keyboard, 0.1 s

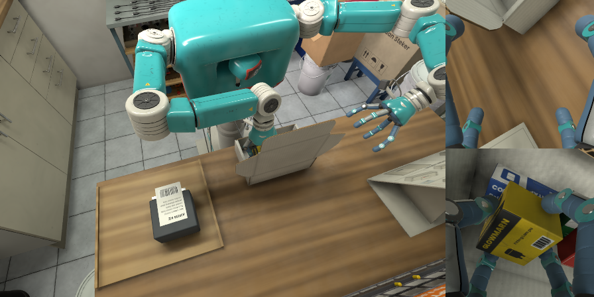R 109 626 361, 7 97 -23, 100 -8 -5, 47, tips 0 -32 123, 34 0 123, 0 28 122, -32 0 123. L 403 538 388, -71 67 -20, -29 -2 96, 117, tips 0 65 123, 65 0 123, 0 -65 123, -65 0 123. Base. Camera 1488, -3 85 53, 100 4 0

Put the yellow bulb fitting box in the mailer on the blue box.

R> a1 f2 x15
